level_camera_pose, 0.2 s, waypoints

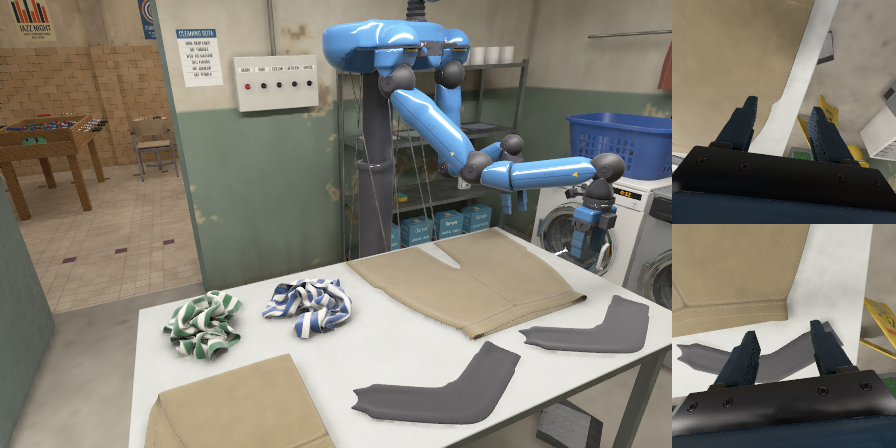R 654 494 936, 0 100 0, 92 0 39, 60. L 620 514 1297, 10 97 -22, 92 0 39, 60. Base. Camera 1476, -1 39 92, 100 3 0
R664623484500600500592500539060 L655628574510597478592500539060 B500500500

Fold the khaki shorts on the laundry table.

hold
